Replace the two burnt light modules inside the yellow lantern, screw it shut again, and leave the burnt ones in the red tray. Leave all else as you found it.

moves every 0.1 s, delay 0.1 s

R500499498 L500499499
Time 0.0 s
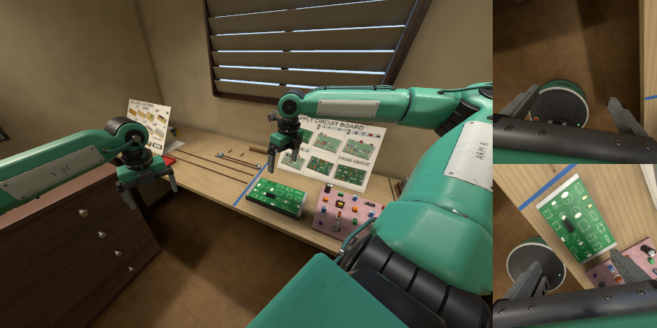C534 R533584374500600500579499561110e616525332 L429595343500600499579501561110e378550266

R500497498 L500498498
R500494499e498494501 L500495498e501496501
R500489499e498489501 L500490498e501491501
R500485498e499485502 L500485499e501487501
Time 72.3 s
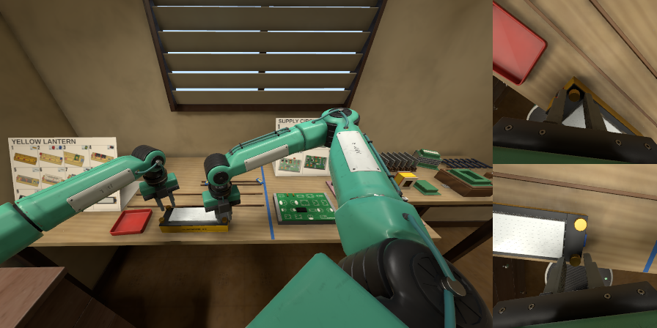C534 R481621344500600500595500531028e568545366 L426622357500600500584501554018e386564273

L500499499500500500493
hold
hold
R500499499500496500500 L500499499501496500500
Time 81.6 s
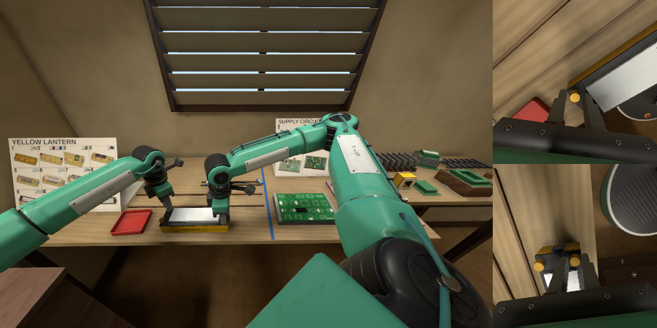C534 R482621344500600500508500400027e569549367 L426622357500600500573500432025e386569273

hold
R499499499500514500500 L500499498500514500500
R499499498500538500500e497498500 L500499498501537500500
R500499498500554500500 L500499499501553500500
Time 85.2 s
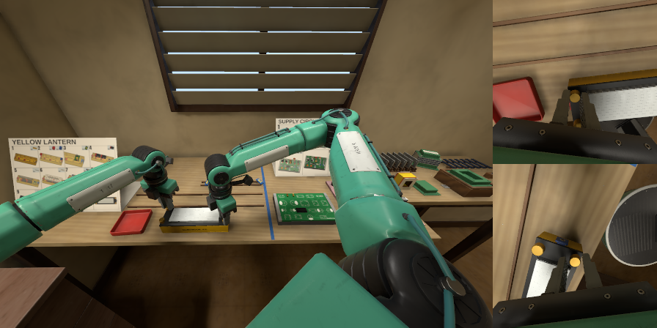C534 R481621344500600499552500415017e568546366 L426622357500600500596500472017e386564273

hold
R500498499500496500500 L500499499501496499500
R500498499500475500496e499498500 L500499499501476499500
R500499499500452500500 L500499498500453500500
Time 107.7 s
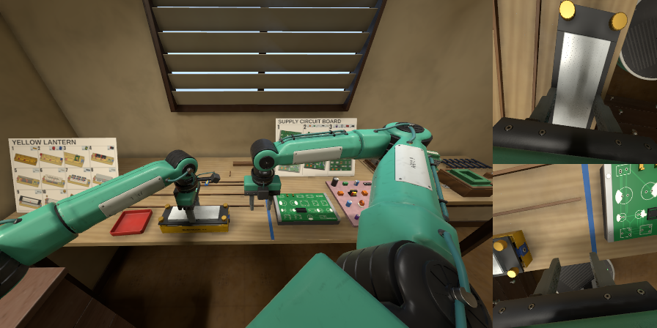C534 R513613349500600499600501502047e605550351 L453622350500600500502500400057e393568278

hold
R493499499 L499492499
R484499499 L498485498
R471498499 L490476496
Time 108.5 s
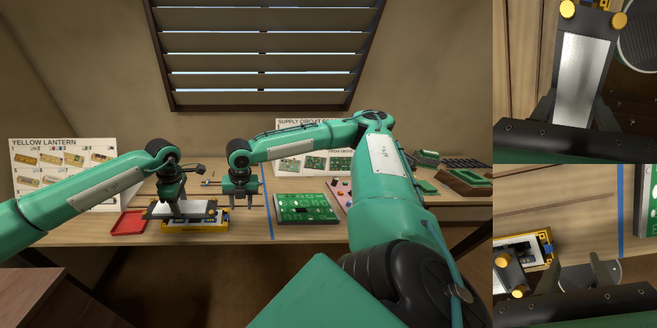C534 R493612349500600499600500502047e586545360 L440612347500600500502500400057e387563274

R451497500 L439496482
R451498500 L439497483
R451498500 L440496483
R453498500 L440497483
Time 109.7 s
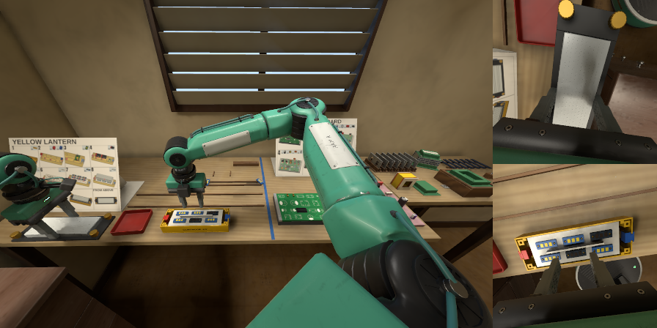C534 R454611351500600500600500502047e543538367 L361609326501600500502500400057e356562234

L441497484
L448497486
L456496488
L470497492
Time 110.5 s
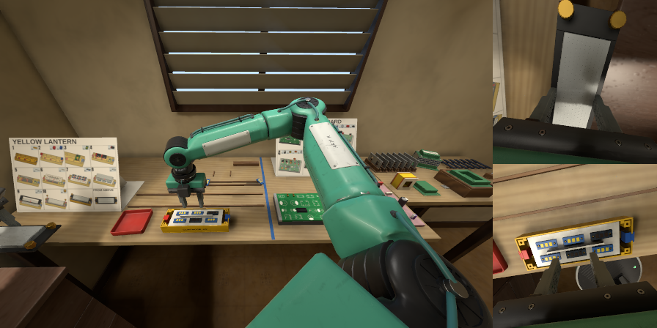C534 R454611351500600500600500502047e544538367 L329608318500600500502500400057e354561228

L501498500
hold
hold
hold
L503497500
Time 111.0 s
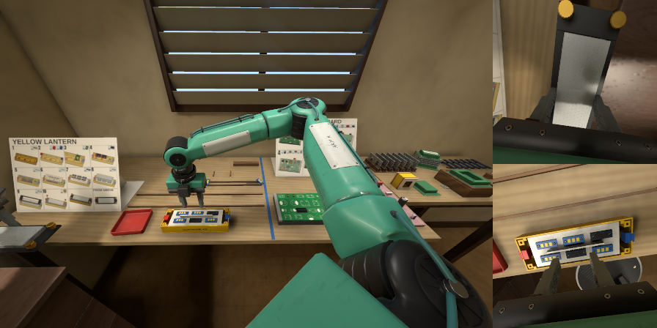C534 R454611351500600500600500502047e544538367 L329608318500600500503500400057e354561228

R502499500
hold
hold
hold
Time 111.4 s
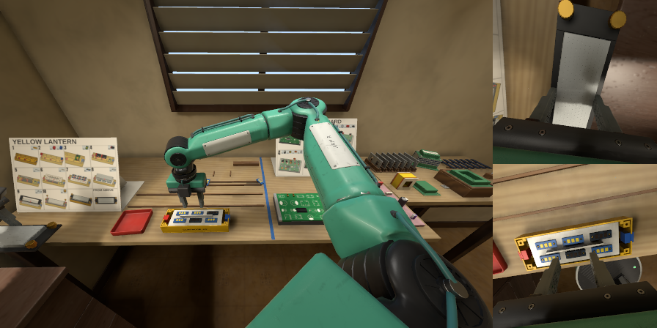C534 R455611351500600500600500502047e544538368 L330608318500600500502500400057e354561228

R501507497
R501515494
R501522491500501501500
R500525489
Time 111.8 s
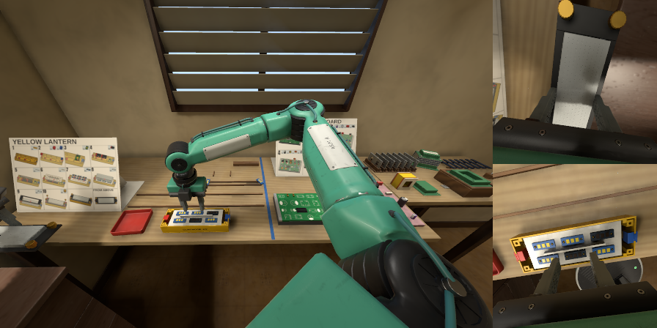C534 R455616349500600500600500501047e543540368 L330608318500600500502500400057e354561228

R501521492
R501514496
R501511499
R501509499e495503500
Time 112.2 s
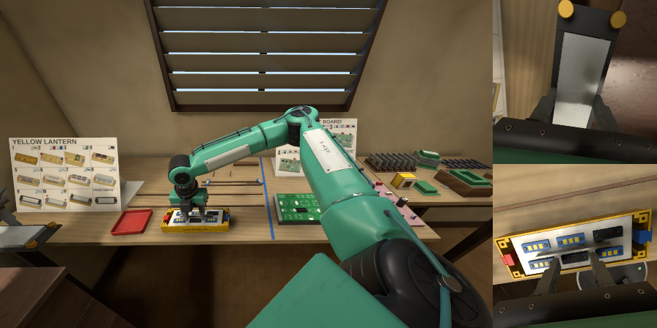C534 R455624347499600500600501501047e542545369 L330608318500600500502500400057e354561228

R501505500
hold
hold
R501499499500500500494
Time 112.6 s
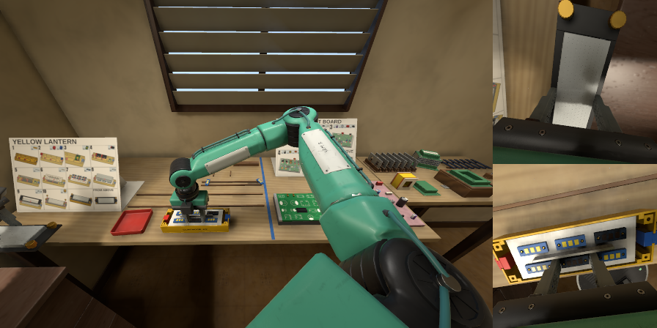C534 R455626347499600500600501501047e541545369 L330608318500600500502500400057e354561228

hold
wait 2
R500498500500500500496
R500495500
R501491499
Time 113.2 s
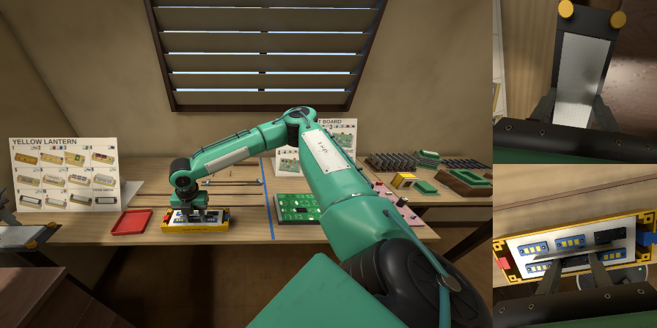C534 R455626347500600500600500501043e541545369 L330608318500600500502500400057e354561228

R501484499
R501480499
R501482500
R501486500
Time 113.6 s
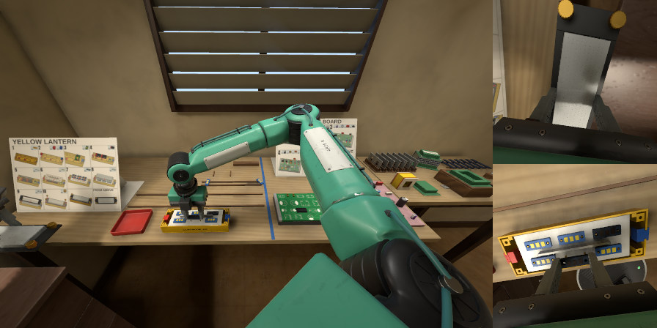C534 R455620347499600500600501501043e542543368 L330608318500600500502500400057e354561228

R501492499
R501497499
hold
hold
R494498500
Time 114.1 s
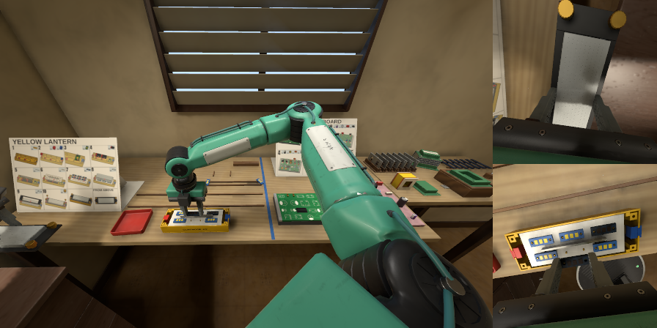C534 R455617347500600500600500501043e543541368 L330608318500600500503500400057e354561228

R486497501
R472497502
R460496503e459499494
R450496504e451500491
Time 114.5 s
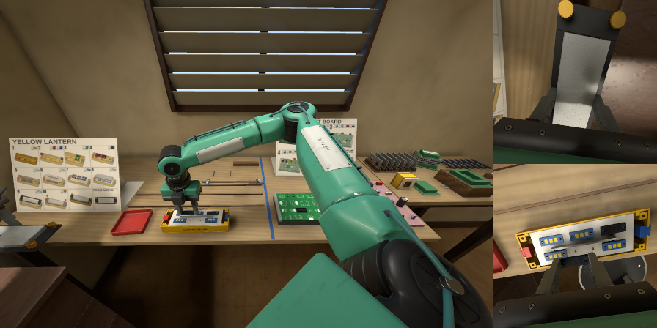C534 R448616348500600500600500501043e536541368 L330608318500600500502500400057e354561228

R444496505e447504488
R443499505e445509485
R443501505e446511482
R445507505e446515479
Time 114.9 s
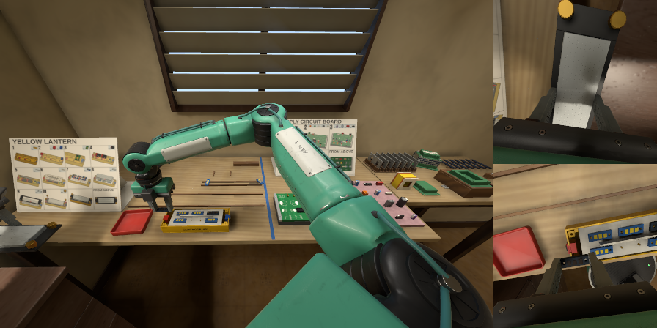C534 R424615350500600499600500501043e514542362 L330608318500600500502500400057e354561228

R446512505
R452518504
R460520504
R473517503
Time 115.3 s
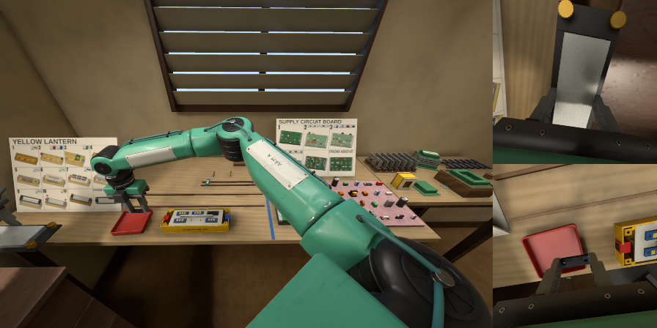C534 R401620352501600499600499500043e493550353 L330608318500600500502500400057e354561228

R485511502
R495505501
hold
hold
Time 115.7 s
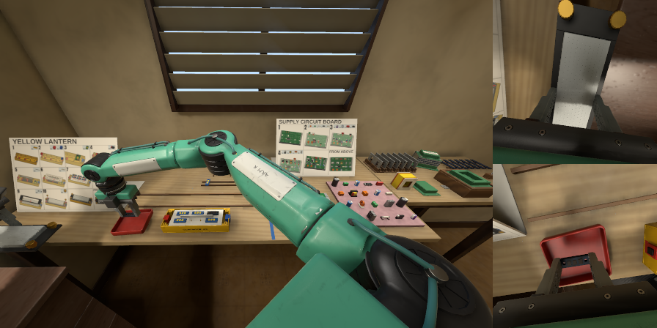C534 R393626353500600500600500501043e485555347 L330608318500600500502500400057e354561228

hold
R503503500
R504508501
R504512501500499500500
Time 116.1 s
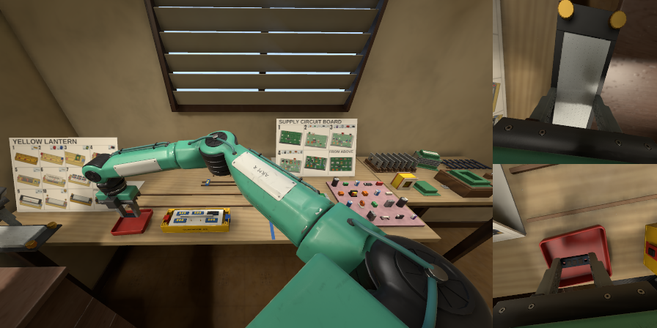C534 R393627354500600500600500501043e485556347 L330608318500600500502500400057e354561228

R503512500 L502498500
R502511500
R502509500500500500510e497506497
R502505500500500500506e497503497
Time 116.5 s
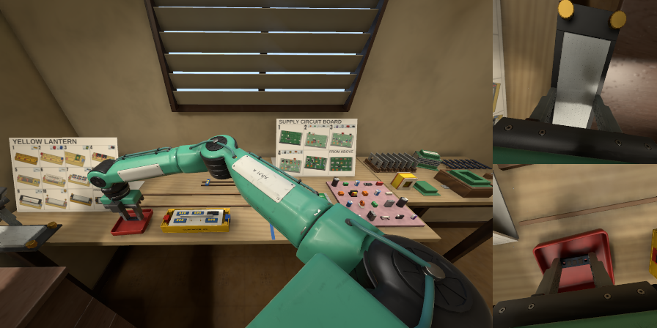C534 R394633354500600500600500501043e485559348 L330608318500600500502500400057e354561228

hold
hold
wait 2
R501492499
R502483500
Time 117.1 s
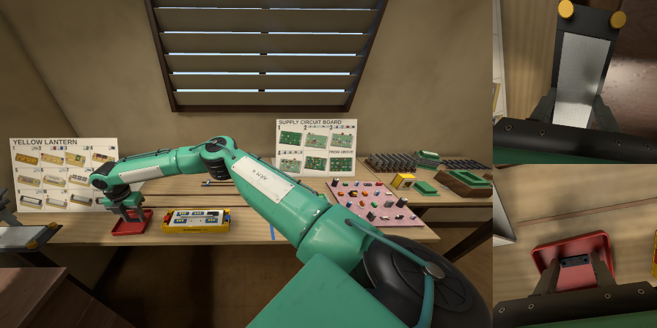C534 R394634354500600500600500501049e485559347 L330609318500600500502500400057e354561228

R507472505500497500500
R514465512500491500500
R526467523500482500500e524483515
R537474533500474500503e532485520
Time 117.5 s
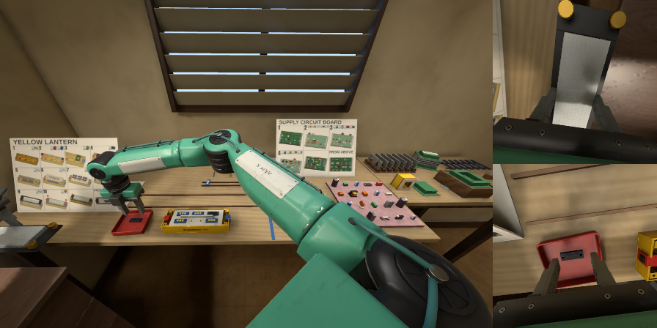C534 R396624356500600500600500508049e488554350 L330609318500600500502500400057e354561228

R542482538500470500500e538493522
R543489539500469500500e537497520
R545495540500468499500
R545498541500467499500
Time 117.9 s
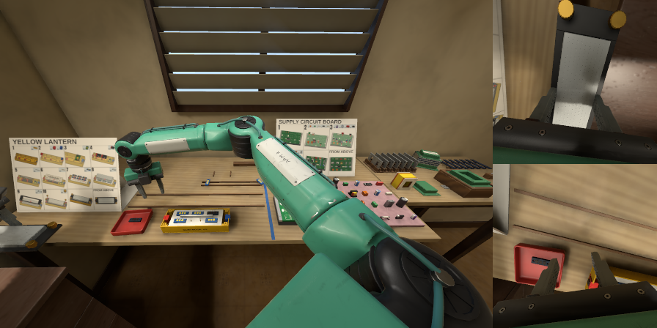C534 R413615372499600500588501548052e505548359 L330608318500600500502500400057e354561228

R544500541499467499500
R544501540499468500500e533504511
R544504540500468500500
R543507539501468500500
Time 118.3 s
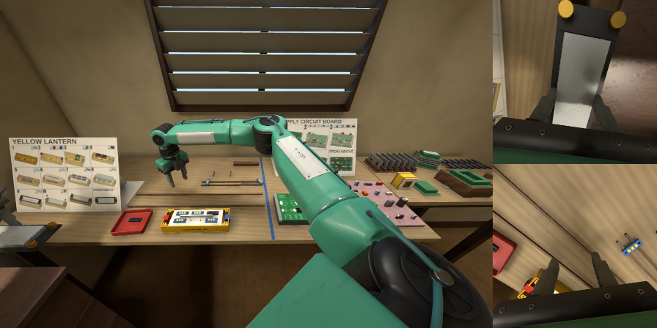C534 R432615389500600499555501584052e521550366 L330608318500600500502500400057e354561228

R540511536500471499500
R535512532500475499500
R525509522500482500500e511505502
R516506513500489500500e504503501
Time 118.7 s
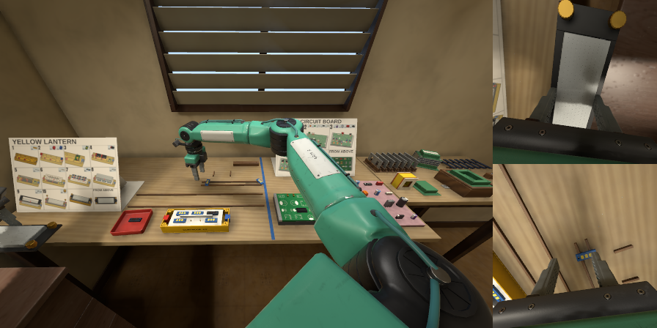C534 R448620405500600500514500599052e533554369 L330608318500600500502500400057e354561228

R507502505501494500500
hold
hold
hold
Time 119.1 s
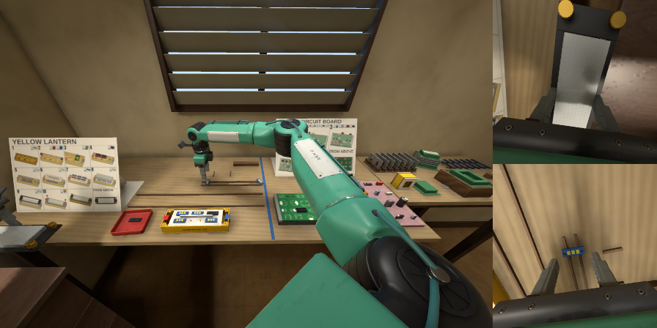C534 R452622409500600500503500600052e536554369 L330608318500600500502500400057e354561228

R502505498500501500500
R503511498500502500500
R503515498
R503516497500501500500
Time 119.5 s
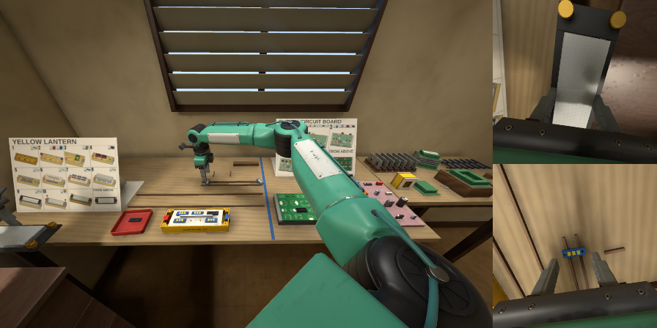C534 R453625409500600500504500600052e536556369 L330608318500600500502500400057e354561228

R502514497500501500500
R501511498
R500508499
R501507499
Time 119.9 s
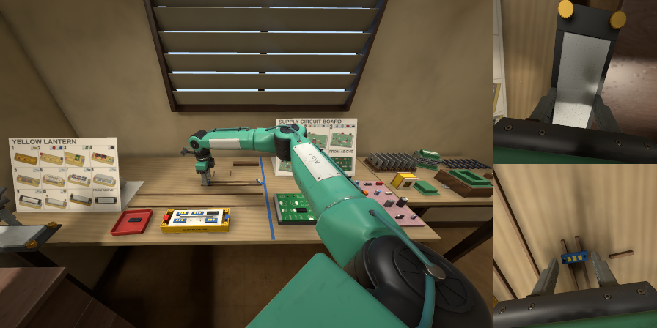C534 R453631408500600500506500600052e536559369 L330608318500600500502500400057e354561228

R501504499
hold
hold
R501499500500500500488
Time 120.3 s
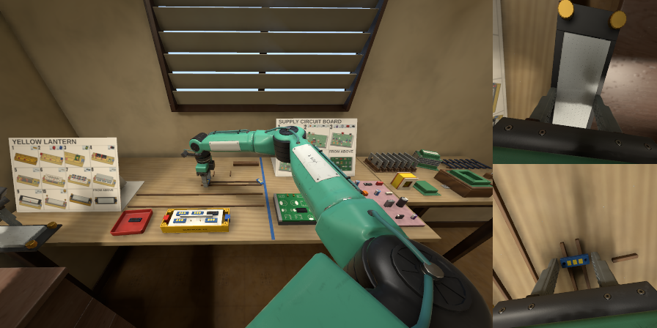C534 R453633408500600500506500600052e536560369 L330608318500600500502500400057e354561228

hold
R501499499
hold
R501497499500500500496
R501493499
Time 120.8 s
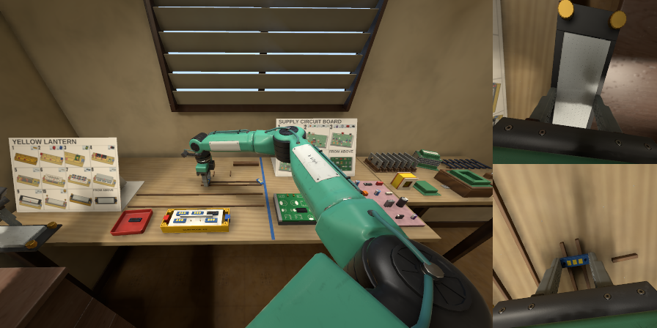C534 R453633408500600500506500600043e536560369 L330608318500600500502500400057e354561228

R500487499
R500481499e497490499
R501480499
R501482499
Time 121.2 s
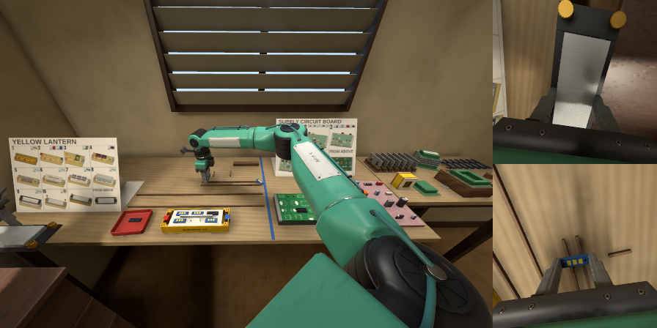C534 R453627408500600500505500600043e537558369 L330608318500600500502500400057e354561228

R501489499
hold
hold
hold
R501494492500506500500
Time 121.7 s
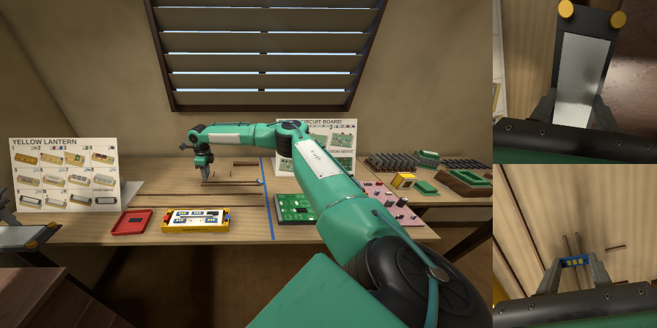C534 R453624408500600500505500600043e537555369 L330608318500600500503500400057e354561228

R501489482500513500500
R502482466501523500500
R503480451500532500500e515485499
R503483441500540501500e513484499
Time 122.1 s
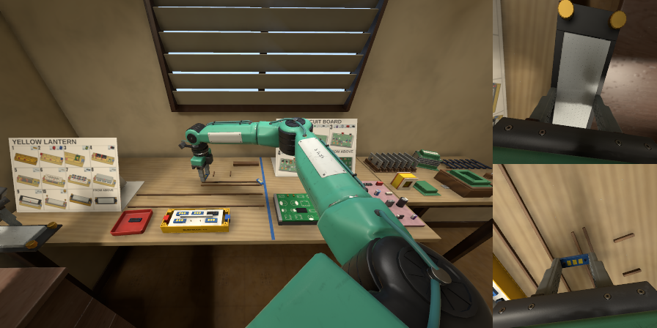C534 R453620400500600500525500597043e541553369 L330608318500600500502500400057e354561227

R502490437499545500500e508489499
R503496435499546500500e503491499
R503500435499546500500e500493499
R502502440499542500500e496494499
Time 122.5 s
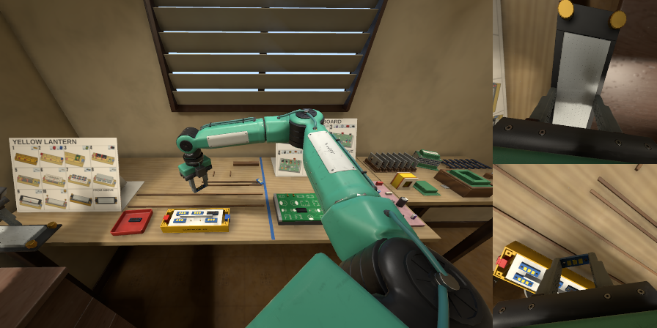C534 R454615374500600501578500563043e546546369 L330608318500600500503500400057e354561228

R502503448499536500500e492496499
R502507458500529500500e490498499 L501498499
R501510468500523500500
R501512481499514501500
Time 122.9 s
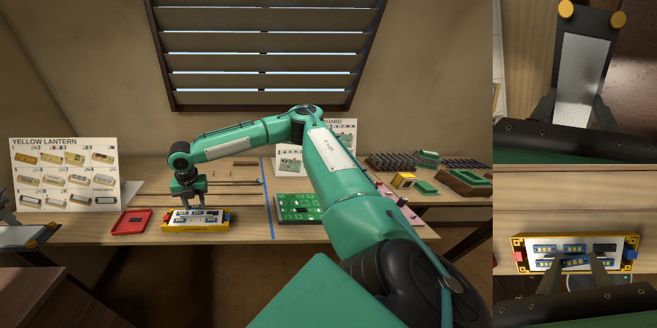C534 R455617352500600501599500513043e544543369 L330608318500600500502500400057e354561228

R501512492
R502507498
hold
R501499500
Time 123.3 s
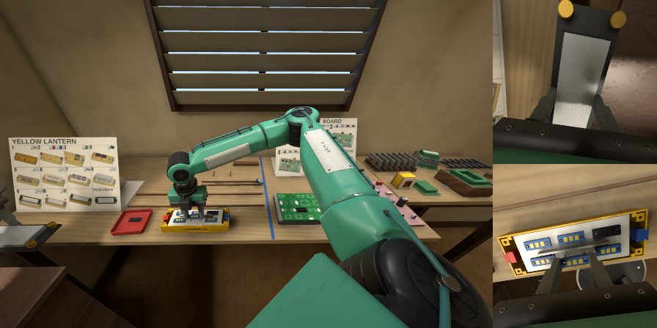C534 R455621347500600500600500501043e542545369 L330608318500600500502500400057e354561228

hold
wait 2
R500503499
R500507499500500499500
R501508499
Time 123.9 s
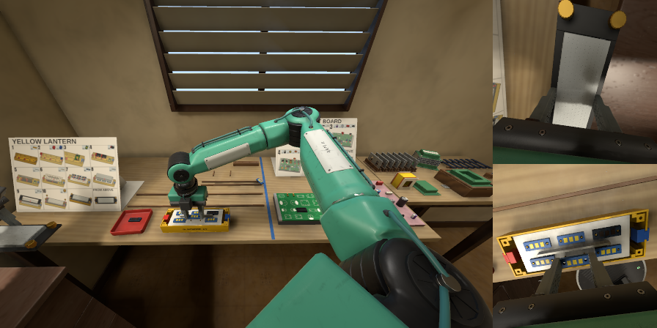C534 R455622347500600500600500501043e542545369 L330608318500600500503500400057e354561228

R501506499
R501505499
R501505499
hold
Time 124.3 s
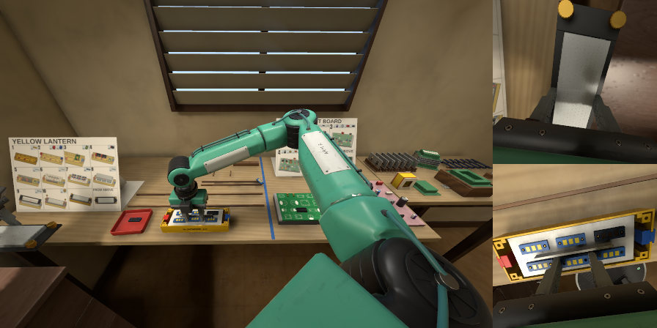C534 R455625347501600499600499501043e541547369 L330608318500600500502500400057e354561228

hold
hold
R501499500500500501510
R501499500500500501504
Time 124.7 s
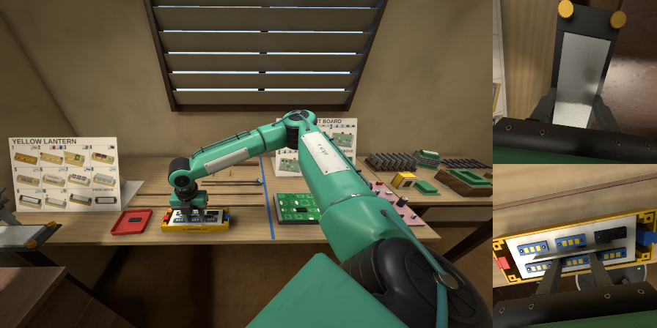C534 R455626347500600500600500501043e541548369 L330608318500600500502500400057e354561228

R501497499500500500500
R500492499
R504487502
R511483505
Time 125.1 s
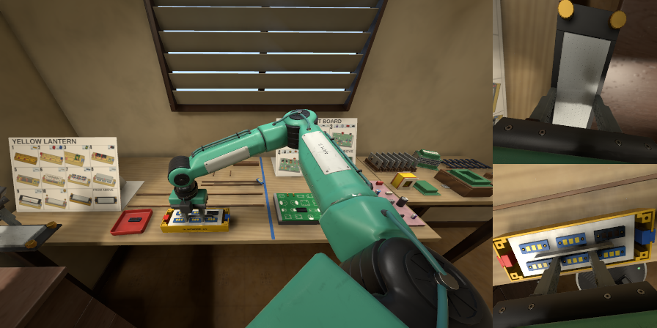C534 R455624347500600499600500501047e542547369 L330608318500600500502500400057e354561228

R520484510e522493500
R530489516e531494499
R531494517
R523496513
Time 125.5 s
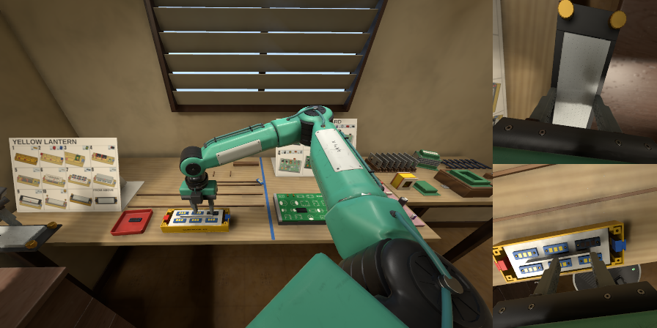C534 R464619352500600500600500501047e551544369 L330608318500600500502500400057e354561228

R512497507
hold
hold
hold
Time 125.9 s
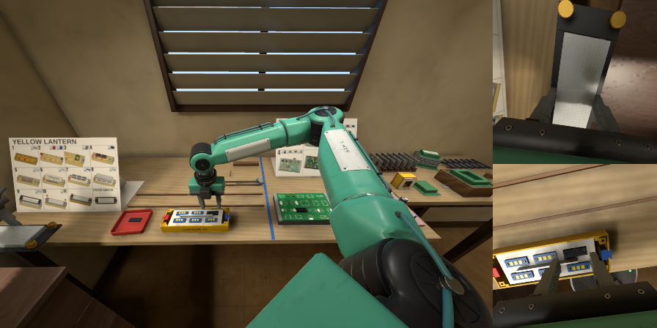C534 R469618355500600499600500501047e558545368 L330608318500600500503500400057e354561228

hold
R502505500501500500500
R502511500
R502513499
